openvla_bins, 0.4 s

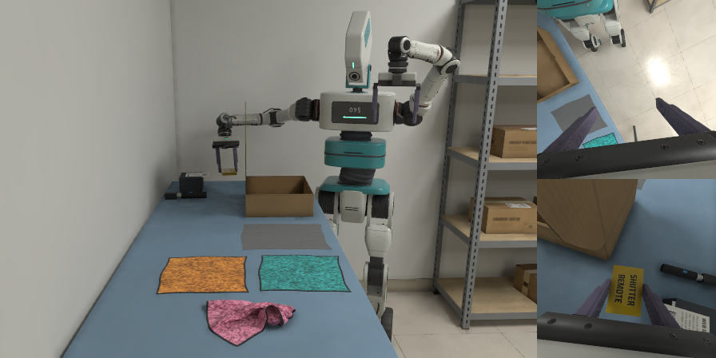R -196 -46 2300, 11 96 -27, -97 5 -23, 68. L 456 -216 1718, 0 97 24, 96 7 -26, 128. Base. Camera 611, 0 -97 -24

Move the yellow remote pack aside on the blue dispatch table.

159 122 175 128 87 118 128 128 128 128 128 128 128 255 128 128 128
